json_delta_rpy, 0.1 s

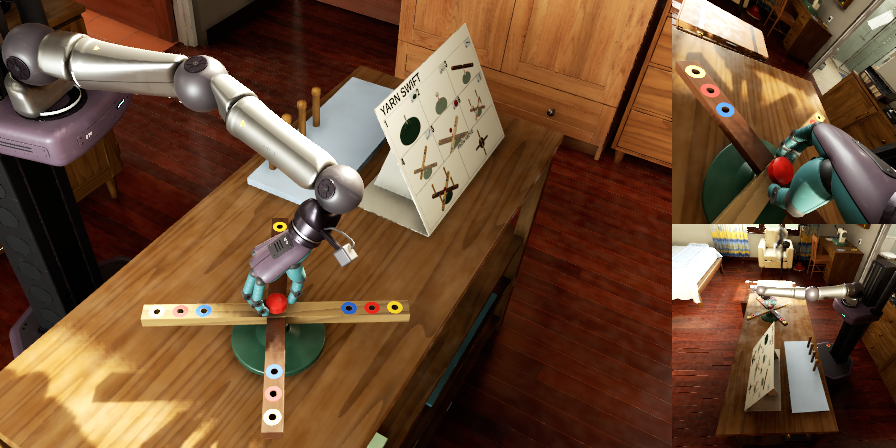R 639 -254 104, 0 0 -100, -79 -62 0, 35, tips 15 23 124, 24 72 126, 6 72 126, -10 43 56, -22 41 51. Camera 929 -912 979, -20 69 -69, 96 29 2

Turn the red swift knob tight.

{"arm": {"position": {"x": -0.1, "y": 0.0, "z": 0.6}, "rotation": {"roll": 0.0, "pitch": 0.0, "yaw": 10.1}, "grip": 0.47, "thumb": {"thumb_x": -0.1, "thumb_y": 1.0, "thumb_z": -0.1}, "middle": {"middle_x": 0.0, "middle_y": 1.1, "middle_z": -1.0}, "ring": {"ring_x": 0.0, "ring_y": 0.0, "ring_z": 2.0}, "little": {"little_x": 1.0, "little_y": -1.0, "little_z": 3.0}}}
